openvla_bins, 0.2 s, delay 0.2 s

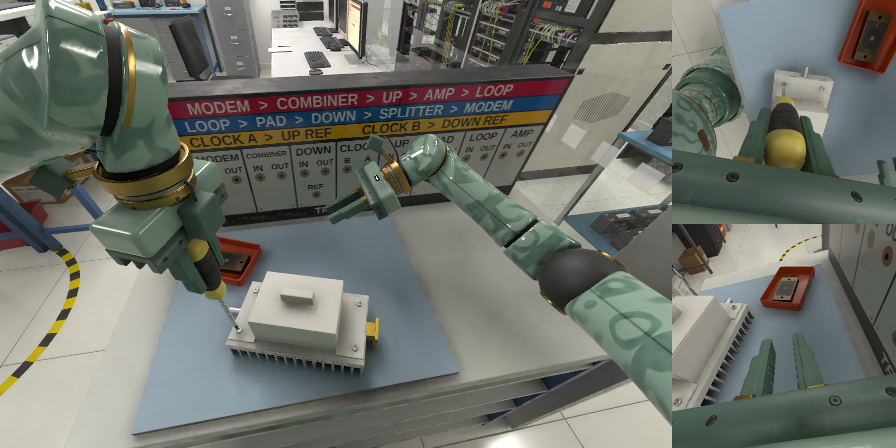R -4 -22 546, -86 47 18, -22 -68 70, 20. L -158 55 326, 0 72 69, 24 -67 70, 29. Base. Head -7 44. Camera 493, 0 -72 -70

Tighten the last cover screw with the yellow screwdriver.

128 128 128 128 128 128 47 128 128 128 127 66 70 0 128 128 128 128 128
